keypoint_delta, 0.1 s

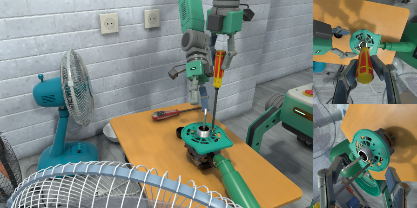R 132 378 710, 3 71 -70, 50 60 63, 81. L 165 229 666, -1 100 -2, 69 -1 -72, 24. Base. Camera 788, 0 46 89, 100 0 0

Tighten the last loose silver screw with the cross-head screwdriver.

R500500500500500500500501500 L501503500472500513523499489 B500500500
